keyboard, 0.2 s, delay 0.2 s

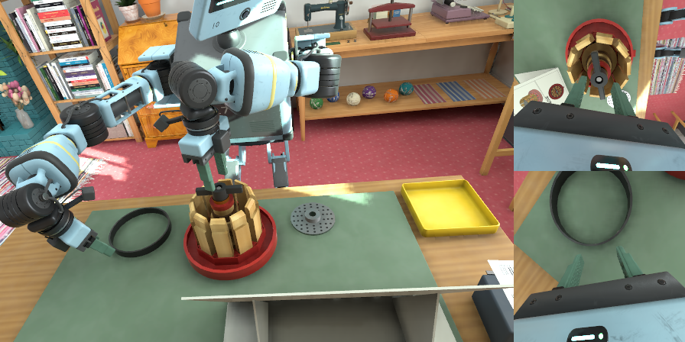R -446 574 518, 21 93 29, 80 0 -60, 60. L -137 423 548, 1 100 0, 41 0 91, 46. Base. Camera 644, -7 60 79, 99 12 0

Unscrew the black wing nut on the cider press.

L> f15
